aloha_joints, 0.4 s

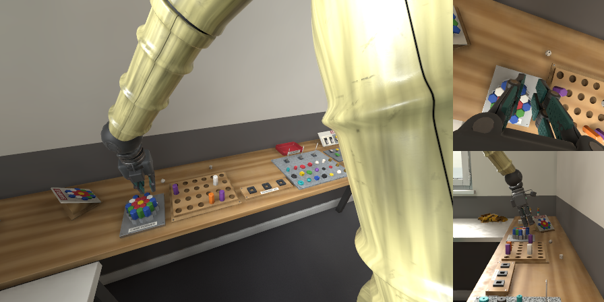R joints 153 -8 42 111 -39 -35 62, 620 171 102, 30 4 -95, 14 -99 0, 23. Torso joints 462. Camera 138 -17 512, 83 -16 -53, -19 -98 0
[2.676, -0.136, 0.733, 1.932, -0.680, -0.613, 1.083, 0.21, 0.462]

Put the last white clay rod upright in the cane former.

[2.675, -0.013, 0.645, 2.002, -0.743, -0.591, 1.014, 0.24, 0.461]
